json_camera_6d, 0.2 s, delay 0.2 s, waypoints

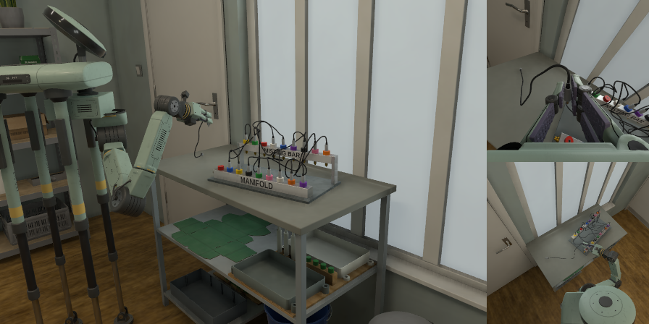R -150 -176 1609, 48 10 87, 86 -24 -45, 11. Base. Camera 1313, -4 -96 -27
{"arm": {"position": [-0.150, -0.176, 1.609], "rotation": [-0.163, -0.966, 0.199, 0.859, -0.238, -0.453], "gripper": 0.011}, "base": [0.000, 0.000, 0.000]}

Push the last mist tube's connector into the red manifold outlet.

{"arm": {"position": [-0.120, -0.071, 1.574], "rotation": [-0.057, -0.976, -0.212, 0.890, 0.047, -0.454], "gripper": 0.000}, "base": [0.000, 0.000, 0.000]}
